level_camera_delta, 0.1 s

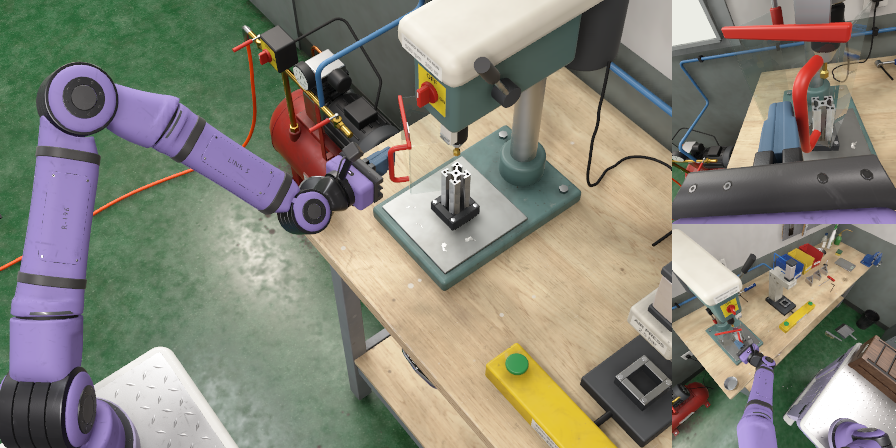R -23 1337 1086, 76 9 64, 64 -1 -76, 0. Camera 2462, -7 81 58, 100 9 0

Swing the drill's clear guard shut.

R532501477499495500501
